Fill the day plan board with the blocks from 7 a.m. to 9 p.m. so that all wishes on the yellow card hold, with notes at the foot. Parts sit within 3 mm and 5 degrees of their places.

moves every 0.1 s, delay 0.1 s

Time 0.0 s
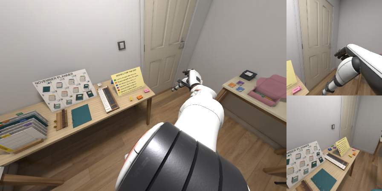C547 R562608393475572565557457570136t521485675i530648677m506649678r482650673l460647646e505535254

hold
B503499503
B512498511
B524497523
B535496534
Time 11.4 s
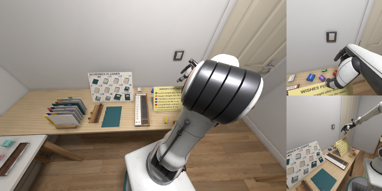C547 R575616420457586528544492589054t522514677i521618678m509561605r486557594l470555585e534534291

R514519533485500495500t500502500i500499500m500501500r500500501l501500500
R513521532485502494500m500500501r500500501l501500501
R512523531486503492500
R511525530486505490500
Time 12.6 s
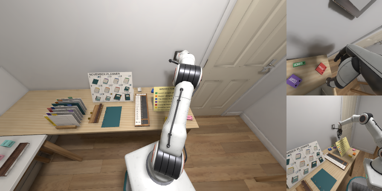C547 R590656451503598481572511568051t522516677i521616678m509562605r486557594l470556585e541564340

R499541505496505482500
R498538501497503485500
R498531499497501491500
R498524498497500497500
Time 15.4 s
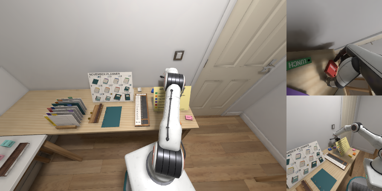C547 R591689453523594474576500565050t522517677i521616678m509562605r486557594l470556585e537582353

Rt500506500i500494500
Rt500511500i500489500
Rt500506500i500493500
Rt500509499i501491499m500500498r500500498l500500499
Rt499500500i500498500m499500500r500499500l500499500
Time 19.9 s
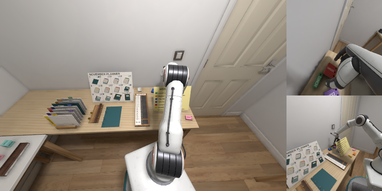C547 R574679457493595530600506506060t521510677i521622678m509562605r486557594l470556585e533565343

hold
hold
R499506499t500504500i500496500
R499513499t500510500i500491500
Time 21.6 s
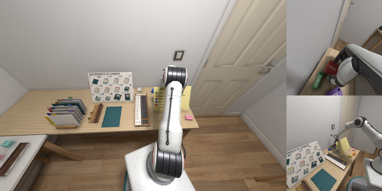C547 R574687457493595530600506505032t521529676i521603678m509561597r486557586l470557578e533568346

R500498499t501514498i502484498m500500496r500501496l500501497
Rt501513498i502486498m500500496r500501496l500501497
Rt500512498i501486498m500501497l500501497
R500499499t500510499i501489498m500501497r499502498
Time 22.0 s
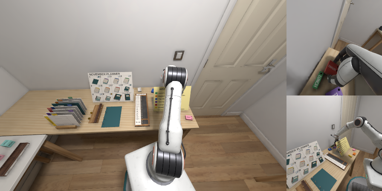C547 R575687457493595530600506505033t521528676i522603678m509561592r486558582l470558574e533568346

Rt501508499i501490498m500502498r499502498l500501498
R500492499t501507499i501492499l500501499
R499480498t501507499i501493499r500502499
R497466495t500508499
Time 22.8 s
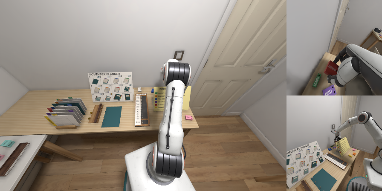C547 R571662452495595531600506499035t521527677i521603678m509564589r486561579l469560572e530556335

R482442482497511500500t501506499i502492499
R480445480497512501500i501493499l501499501
R477448479496513501500t500505499i501494499m500500502r500499501l501499502
R474451478496514500500r500499502
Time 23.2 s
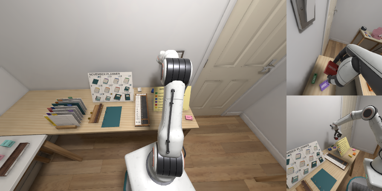C547 R563638444500596528598506481035t521527676i521603678m509564590r486561580l469559573e525549328

R471454477496515501500t500507499i501493499
R470459476496515501500t500510499i501491498r499500500
R468463476495517501500t501511499i501490498m500500499r499501498l500501499
R465470475495518502500m500500498
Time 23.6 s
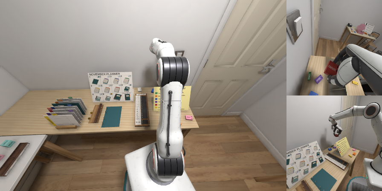C547 R551620434505597523591505459035t521527676i521603678m509564591r485561581l469559574e520547325

R462477475495519502500t501512498i501489498
R460484475495520502500
R458494475495522503500t500511498
R456506475495524504500t501510499
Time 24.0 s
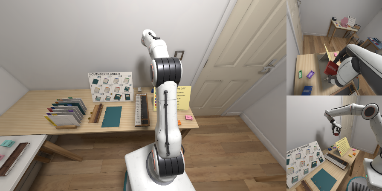C547 R534613422508598516574505433034t521527676i521603678m509564589r485561580l469560573e515550328

R454519476495525504500
R456531479495524504500
R460540482496523505500
R465546485497521505500
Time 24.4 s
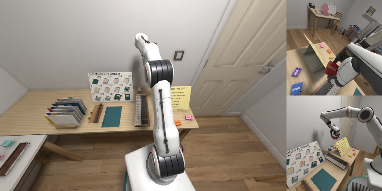C547 R515625413507599509546504411035t521527677i521602678m509564589r485561580l469560573e511555334

R470550489497518504500i501491499
R475552492498516504500
R479556495499515505500t500510499
R483555497500514505500t500508499
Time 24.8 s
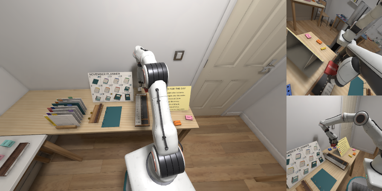C547 R503647410505600504522503403035t521527677i521603678m509564589r485561580l469560573e509561339

R486557498500513504500t500507499i501492499
R489553500500511504500t500506499i501493499
R492548501500508504500i501494499m500500501
R496539501501505503500t500505499m500500502r500499501l501499501
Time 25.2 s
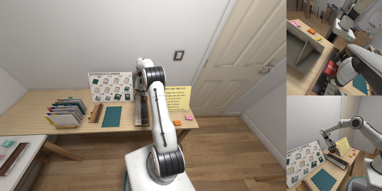C547 R498671410502600502506502400035t521527677i521603678m509564589r485561580l469560573e508570346

R498530500t500506499
R499519499t501508499i501492499
R500509499t501511499i501491499m500500499r500501499
Ri501490498l500501499
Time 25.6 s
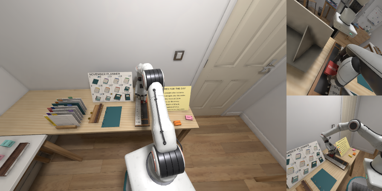C547 R497680410501600503504503400035t521527677i521603678m509564591r485560581l469559573e508573349

Rm500500498
Rt500508499i501491498
Ri501492499r500500499
hold
R501500500t501509499i501491499
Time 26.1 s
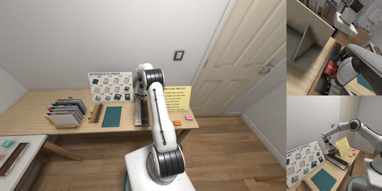C547 R497680410500600503504503400035t521527677i521603678m509564589r486561580l468560572e508573348

hold
hold
Rt501507499i501492499
Ri500493499
R500500499t500506499i500494499m500500501
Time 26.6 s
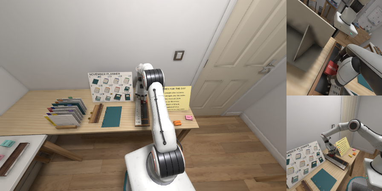C547 R497680410500600503504503400035t521527677i522603678m509564589r486561580l468560572e508573349

R499504498r500500501l501499501
R499508497501499500500i501494499m500500502
R499509498
R500506499
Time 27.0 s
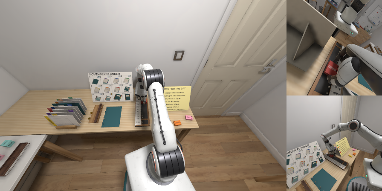C547 R497683410500600504505504400035t521527677i521603678m509564591r486561581l469559573e508574349

R501505499t501508499i501492499m500500499
R501505499t501509499i501491499r500500499
R500505499t500510499i501490498l500501499
R500503499m500500499
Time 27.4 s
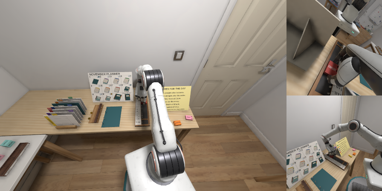C547 R497686410500600504505504400035t521527677i521603678m509564590r486561581l469559573e508575349

R500501499t500509499i501491498
hold
hold
Rt500511499i501490499r499501499
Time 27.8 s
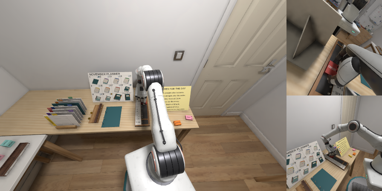C547 R497686410500600504505504400035t521527677i521602678m509564589r486561580l468560572e508575350

Rt500509499i501492499
R501499499500500501500t500503500i500497500r500500499
Rt500499500i500500499r501499500
R501498500500500502500t500498500i500501500
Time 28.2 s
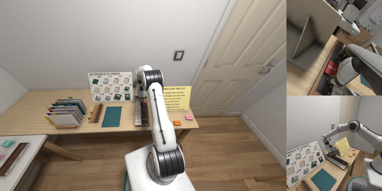C547 R497686410500600504505504400036t521526677i521603678m509564589r486561579l468560572e508575350

R500496500500500502500t500498500i500502500
R501486500t500498500i500502500
R502473500t500495500i500506500m500499502r500499502l500499502
R504459501500496500500t500490500i500511500m500499508r500496504
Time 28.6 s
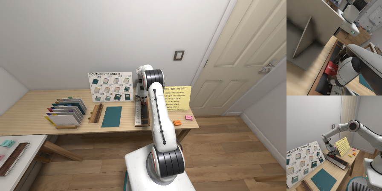C547 R497682410498600504505504400039t521524677i521606678m509564589r486560580l468560572e509572348

R505450502500491499500t500487500i500515500m500499508r500498509l501497507
R507445504500484498500m500500509r499499506l502496506
R509444506500479497500m499500508r499500504l501498507
R511444507500475496500i500502500m499500507r500500503l501499506
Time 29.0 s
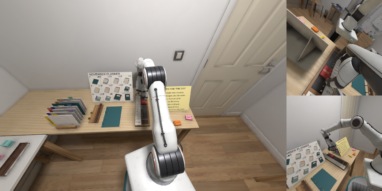C547 R500661412497600505522505403059t521511677i521621678m509562600r486558588l469555579e508564342

R513445508500471495500r500500503l500501504
R514449509501469494500m500500502r500500503l501500503
R516451510502467494500r500500503
R518456510502466495500
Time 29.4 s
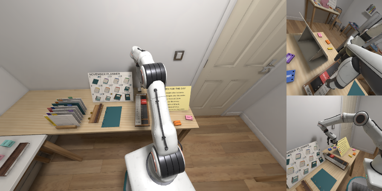C547 R506637416501600506562505422061t521510677i521622678m508562605r486557591l470556584e507556334

R520461510502465495500r500500502
R521466511503464496500
R521471511504464497500
R522477511505465498500
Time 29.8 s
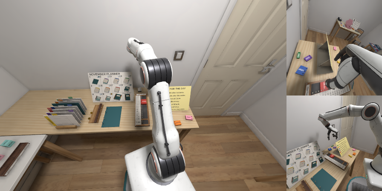C547 R514621421500599511593503464061t521510677i521622678m509562605r486557594l470555585e510545320

R522481511506465498500
R521486511506466499500
R520491510505468500500
R520496510505469500500
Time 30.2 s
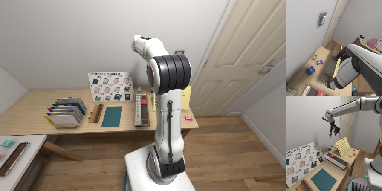C547 R523615427495599516599503516061t521510677i521622678m509562605r486557594l470555585e516537305

R520499510505469501500
R520503510505469502500
R520506510505470502500
R518507510505473502500
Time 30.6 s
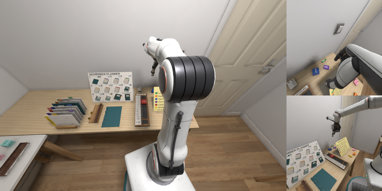C547 R530615432485598515581503559061t521510677i521622678m509562605r486557594l470555585e522534296

R515508508504477503500
R514508507504481503500
R513509506504483502500
R511509505503485502500
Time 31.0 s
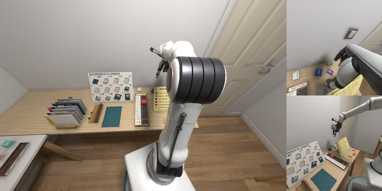C547 R536619435477596513557502582061t521510677i521622678m509562606r486557594l470555585e525534297

R510510505502486502500
R509510506502486502500
R509511506502486502500
R510513505502486502500
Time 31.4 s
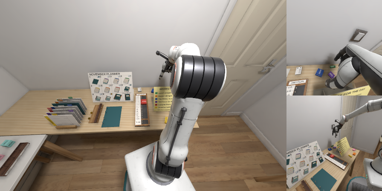C547 R539623438473596509537502593061t521510677i521622678m509562606r486557594l470555585e529536303

R510514505502485503500
R510516506502483503500
R511519507501482503500
R512525508501479504500
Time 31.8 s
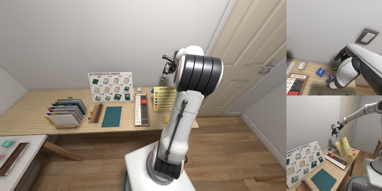C547 R543630440469595503513501599061t521510677i521622678m509562606r486557594l470555585e535541312

R513530509501477504500
R514535510501475504500
R513538510500475504500
R512541508500476504500
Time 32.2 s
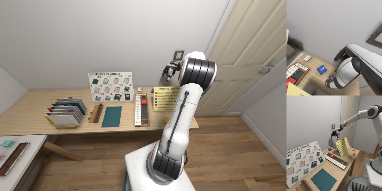C547 R549643444466594491477501597061t521510677i521622678m509562605r486557594l470555585e546555330

R510540507499478504500
R508538506499481504500
R506536505499483503500
R505534503500484502500
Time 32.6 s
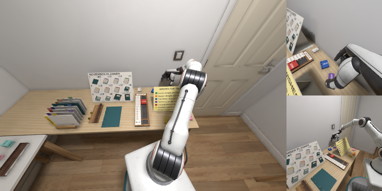C547 R553660446467592479447501585061t521510677i521622678m509562606r486557594l470555585e555578345

R504531503500487502500
R503528502499490502500
R502525501499493501500
R501524500
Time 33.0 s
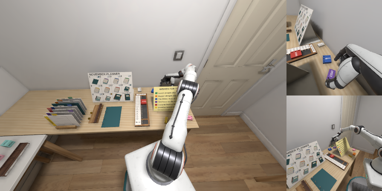C547 R555674447469591472432500574061t521510677i521622678m509562606r486557594l470555585e558599353

R500521500500499500500
R500512500
hold
hold
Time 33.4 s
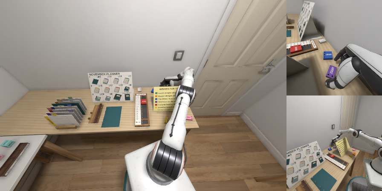C547 R555682448470591470431500572061t521510677i521622678m509562606r486557594l470555585e559605354

hold
hold
R499499499
R499502498t500504500i500494500
R499508498t500510500i500489500
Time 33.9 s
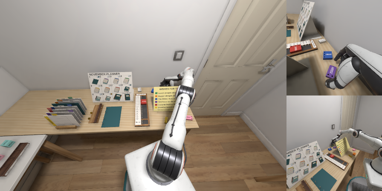C547 R555681448470591471431500572061t521510677i521622678m509562606r486557594l470555585e559604354

R499511498501500500500t500510500i500488500
R499511498t500510500i500488500
R500508498t500509500i500495500
R500507499t500510500i500495500
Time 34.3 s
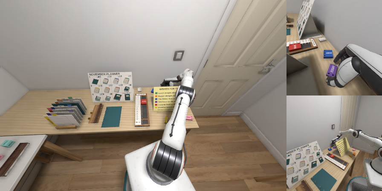C547 R555686447470591471431500572042t521522677i521607678m509562605r486557594l470555585e559606354

R500505499t500501500i500496500
R499503499t501512497i502482497m500500497r500500497l500501497
R499501499t500504499i500496499m501500500r499500500l500500499
R499500499t501516497i501489498m500500497r500500497l500500497
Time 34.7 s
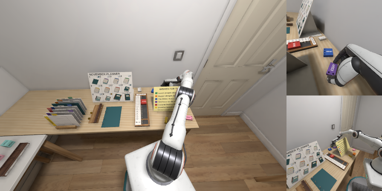C547 R555689448470591471431500572033t521527676i522602678m509562604r486557592l470556583e559607354

Rt502525495i502481496m500500495r500500496l501501496
Rt502525495i503478495m500500495l501501496
Rm500500496r500500496l501501496
Rt502522496i502479496m500500496r500501496l501501497
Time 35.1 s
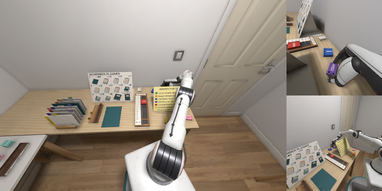C547 R555689448470591471431500572031t521530676i522603678m509562599r486557588l470557580e559607354

Rt502521496i502480496m500500496r500501496l500501497
R499493498501500500500t501519497i501482497m500500496r500501496l500501497
R498482498t501518497i501484497m500500496r500501496l500501497
R495468498500501499500t501516497i501485497m500500496r500501496l500501497
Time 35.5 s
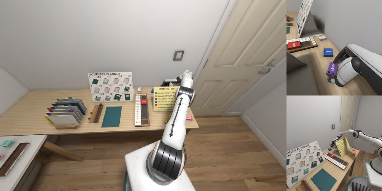C547 R554687447469591472431499572031t521530676i521603678m509562594r486558583l470558575e559604353

R490458498498502497500t501513498i502487498m500501496r499501497l500501497
R485450498494506495500t501511498i502489498r499502498
R481447497489510492500t501510499i501490499m500502498
R477447496487514491500t501509499i501491499r500502499
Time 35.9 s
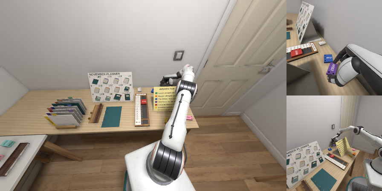C547 R550669447472591468436507577032t521530676i522604678m509563590r486560580l469559572e553586350

R475450495487517490500
R476455494487519489500t501508499
R475458494488520489500t500507499i500492499
R475464493489521489500i500493499
